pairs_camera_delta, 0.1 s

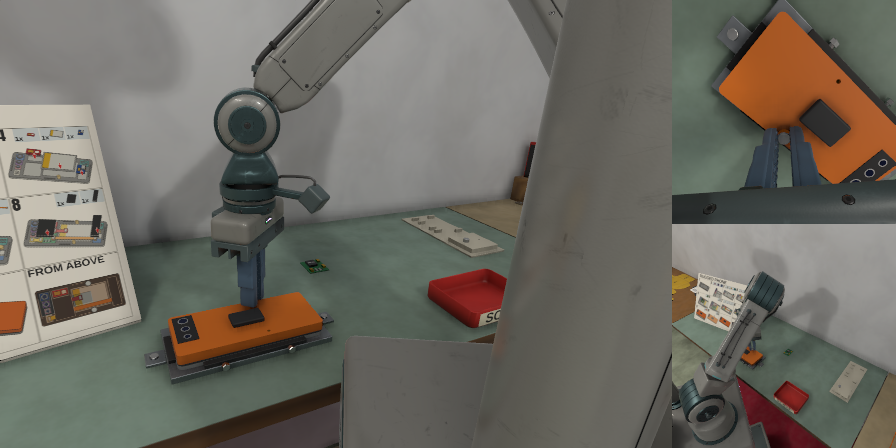R -111 92 555, -4 94 34, -26 32 -91, 10. Base. Camera 325, 5 -94 -34

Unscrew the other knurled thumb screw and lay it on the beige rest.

position x=+1 y=-2 z=+0 rotation rx=+0.1 ry=+0.1 rz=+0.0 grip=-4 | base forward=+0 left=+0 turn_left=+0.0
